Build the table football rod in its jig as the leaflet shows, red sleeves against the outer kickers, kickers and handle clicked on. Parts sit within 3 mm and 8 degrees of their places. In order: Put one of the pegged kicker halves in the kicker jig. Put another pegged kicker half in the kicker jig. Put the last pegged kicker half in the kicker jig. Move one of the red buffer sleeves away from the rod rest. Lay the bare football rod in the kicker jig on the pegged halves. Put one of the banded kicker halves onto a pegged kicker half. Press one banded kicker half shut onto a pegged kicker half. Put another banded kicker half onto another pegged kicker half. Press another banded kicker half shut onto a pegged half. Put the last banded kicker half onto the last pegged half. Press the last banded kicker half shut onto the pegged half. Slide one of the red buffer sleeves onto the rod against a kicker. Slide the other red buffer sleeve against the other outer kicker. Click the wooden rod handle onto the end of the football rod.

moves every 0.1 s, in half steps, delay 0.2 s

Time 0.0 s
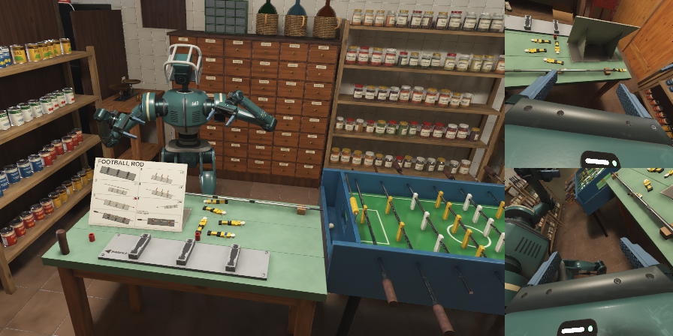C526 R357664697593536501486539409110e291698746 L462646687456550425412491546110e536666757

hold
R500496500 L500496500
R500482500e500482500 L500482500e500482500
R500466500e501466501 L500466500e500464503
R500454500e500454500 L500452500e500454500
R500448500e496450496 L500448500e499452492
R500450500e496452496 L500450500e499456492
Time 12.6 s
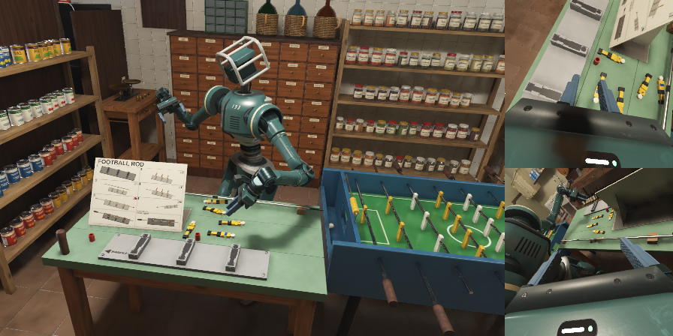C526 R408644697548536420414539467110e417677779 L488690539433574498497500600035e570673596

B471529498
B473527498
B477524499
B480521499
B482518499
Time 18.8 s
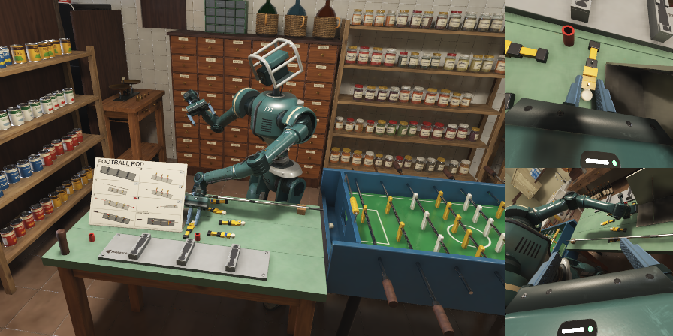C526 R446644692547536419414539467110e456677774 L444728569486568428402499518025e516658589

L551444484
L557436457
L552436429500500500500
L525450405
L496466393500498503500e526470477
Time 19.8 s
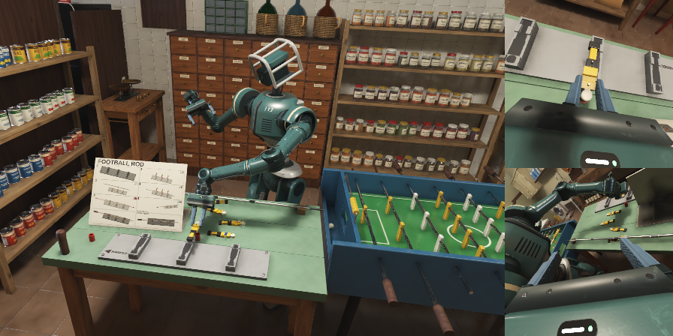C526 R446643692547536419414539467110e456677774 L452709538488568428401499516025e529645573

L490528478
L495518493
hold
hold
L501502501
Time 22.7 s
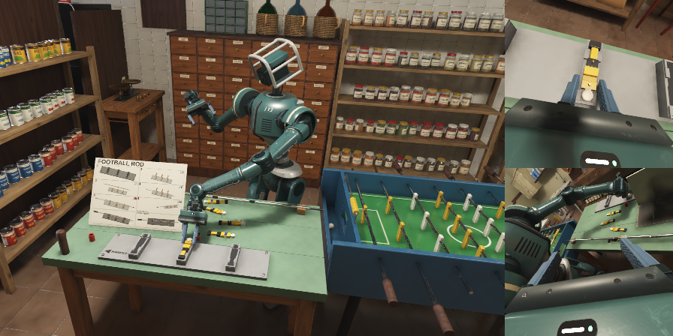C526 R446644692547536419414539467110e456677773 L447720526490568428401501515034e520652582

L511460523506520500500
L521462540510536498500
L539478556511550496500
L554500569512560495500e614472446
L569514577511566496500e621478457
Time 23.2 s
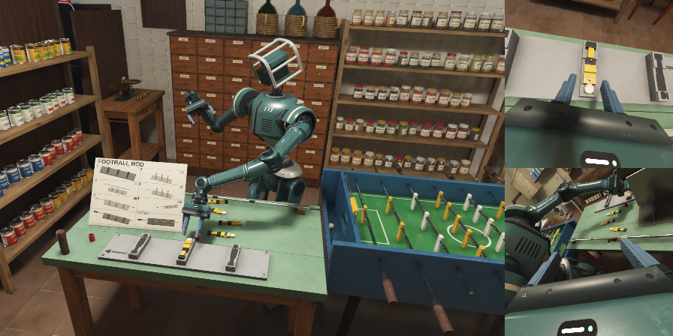C526 R446644692547536419414539467110e456677773 L450712531480571433404501529046e531646573

L580520579508568497500e624478468
L590520579505568497500e624482481
L594518583504568498500e624484492
L596514585501566501500e615482503
L596512585499566501500e608478510
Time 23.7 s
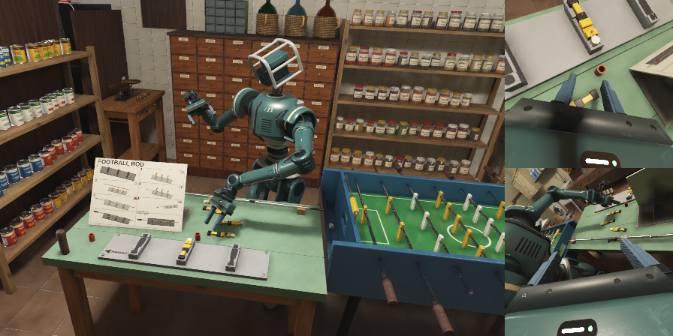C526 R446644692547536419414539467110e455677773 L469715552450577460437500578046e563640563

L587510580499562501500
L577512573500554503500
L554516553500540503500
L530518532500524500500
L511514515500512500500
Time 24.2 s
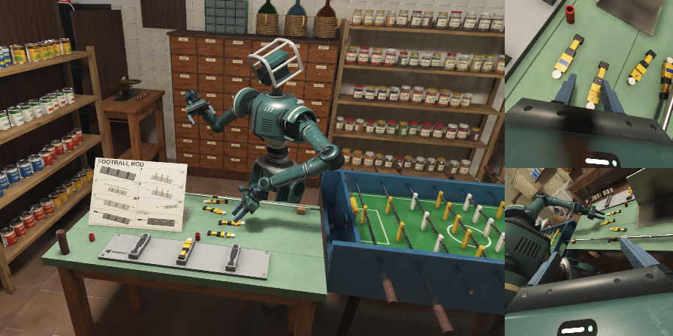C526 R446643692547536419414539467110e456677773 L493718573436577493489500599046e590635565

hold
hold
hold
L500508500
L499516499
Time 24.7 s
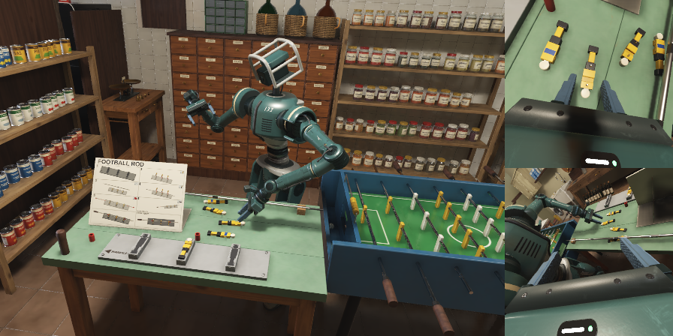C526 R446644692547536419414539467110e456677773 L497721578435576500501500600046e593635566

L497526500
L494532500e490524499
L494530500501500499500e492526501
L497520500
L500510500
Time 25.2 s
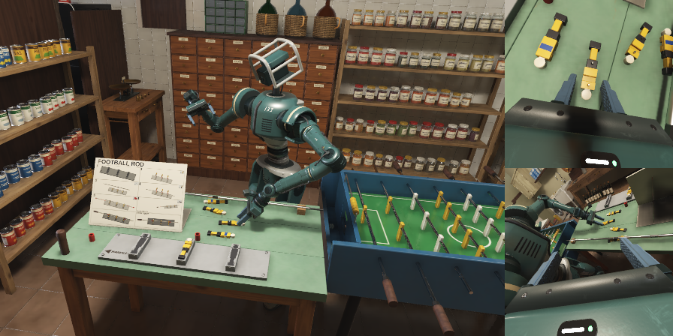C526 R446644692547536419414539467110e456677773 L496727578436577501501500600046e590638566

hold
L500500500
L500500500500500500460
L500500500500500500460
L500500500500500500460
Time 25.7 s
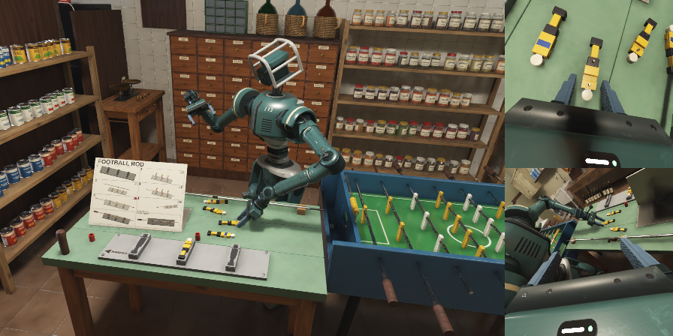C526 R446644692547536419414539467110e455677773 L496729578436577501501500600046e590641566

L500500500500500500467
hold
hold
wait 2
L497488492500494500500
L492478479500486500500
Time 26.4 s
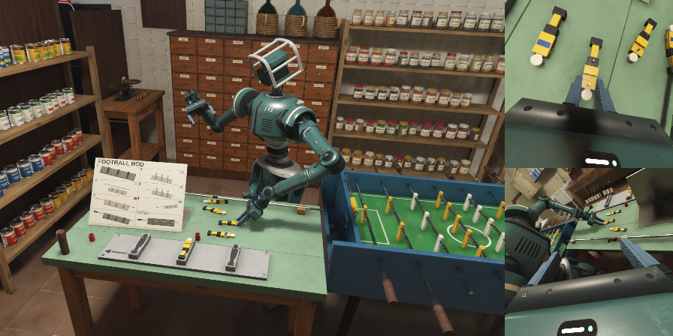C526 R446644692547536419414539467110e456677773 L496729578436577501501500600025e590641566

L485466457500472503500
L480460435500458503500
L482458415501446501500
L484462403501440501500
L491466399500436500500
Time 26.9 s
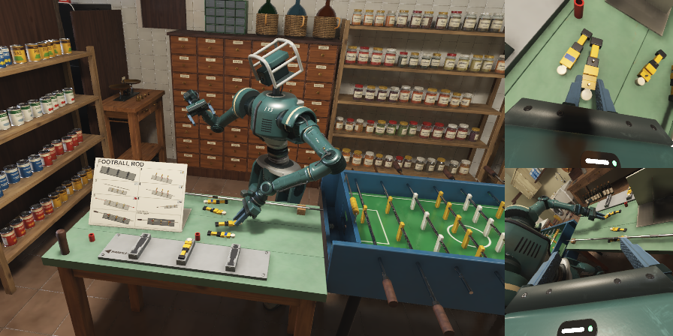C526 R446644692547536419414539467110e456677773 L492721567437576485476499597025e591640566

L500472401501436499500e473498492
L506478406501436499500e465498491
L509482409499436499500
L510490416500436497500
L514498424500438497500
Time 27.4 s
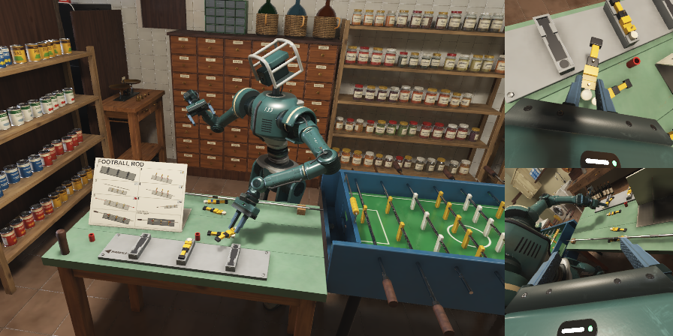C526 R446643692547536419414539467110e455677773 L492713540456577453425498566025e585640565

L512504436500444497500
L508510451500452497500
L504516469499466499500
L502518483500480500500
L502512491500492500500
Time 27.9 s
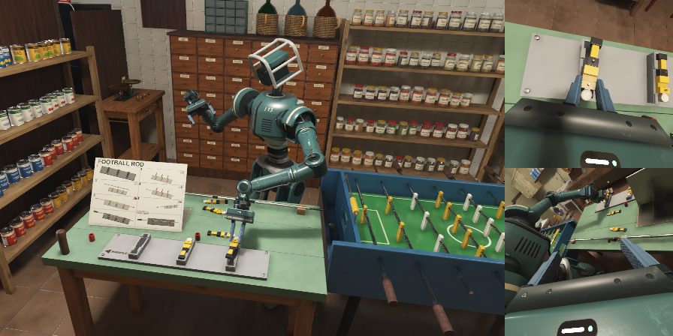C526 R446644692547536419414539467110e455677773 L494714522487577437402500520025e573644563

L501504499500498500500
hold
hold
L500506500500500494500
L500512500499498492500
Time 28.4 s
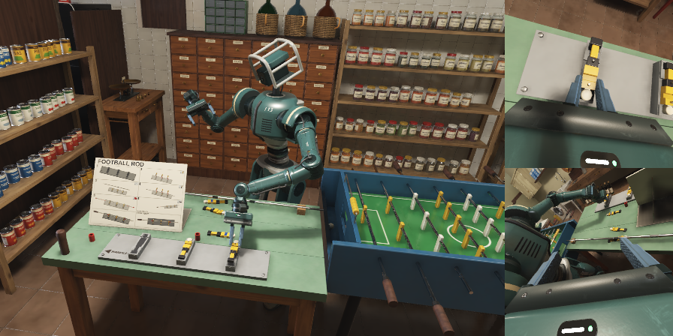C526 R446644692547536419414539467110e455677773 L495716520491577437401500514025e569646564

L500514500499498492500e482500500
L500512500
L499506499
L497506500500500503500
L497504500500500506500
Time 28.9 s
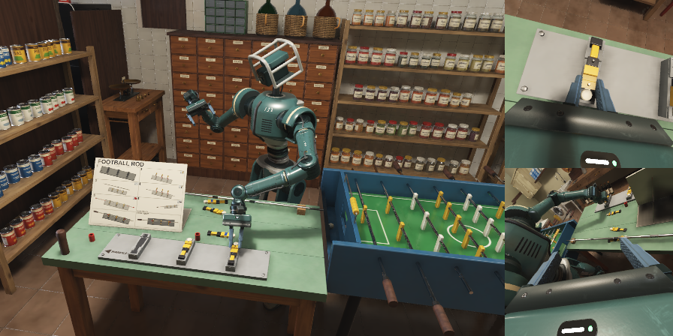C526 R446644692547536419414539467110e455677773 L495718520496577436401505513025e566646564

L499504499500502506500
L500504497500500506500
L500504497499500504500
L501502499497500503500
L501502499
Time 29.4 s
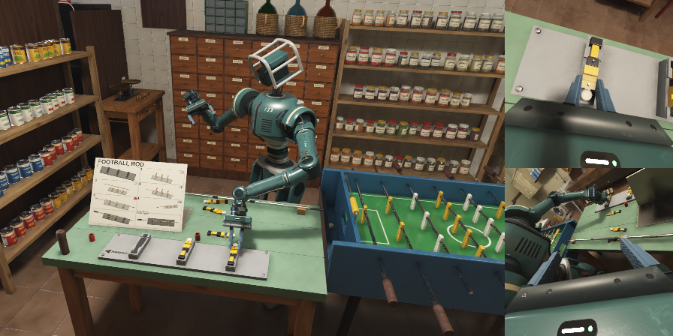C526 R446643692547536419414539467110e455677773 L494720520492577436401501513025e567647564

hold
L500504500
hold
hold
L500504500500500500510
L500504500500500500509
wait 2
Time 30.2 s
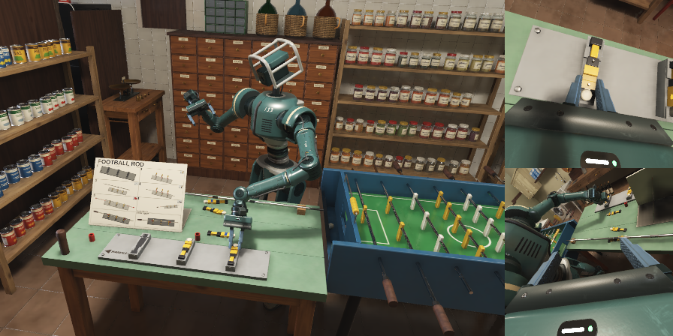C526 R446644692547536419414539467110e455677773 L494720520491576436401500513027e567647564

L500500500
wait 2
L500486503500502500500
L501472508501506499512
L497464524501522499500
L494466546500538497500
L488476564500550497500
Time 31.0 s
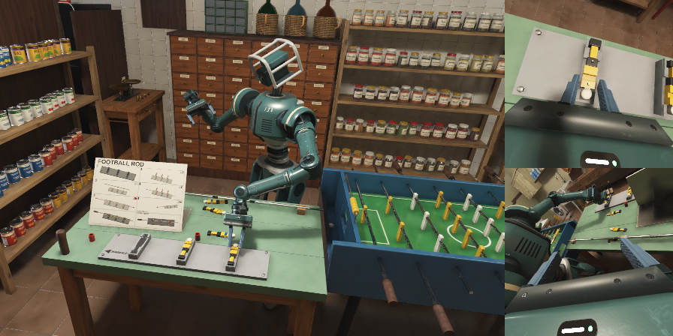C526 R446644692547536420414539467110e455677773 L494717521490576436401500515038e569646564

L482490578500558497500
L478504585500562497500e533486502
L476510591501564496500
L473512594503564497500
L473514597503562497500
